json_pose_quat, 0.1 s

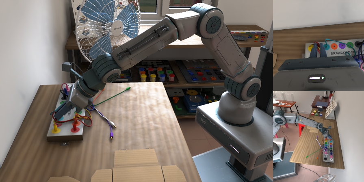R 796 -64 66, 67 -24 -71, -34 -94 0, 9. Camera 869 646 545, -38 -78 -50, -90 43 2
{"arm": {"position": [0.796, -0.064, 0.066], "rotation": [0.067, 0.910, -0.159, 0.377], "gripper": 0.009}}

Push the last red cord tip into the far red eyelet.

{"arm": {"position": [0.796, -0.063, 0.064], "rotation": [0.067, 0.910, -0.159, 0.376], "gripper": 0.000}}
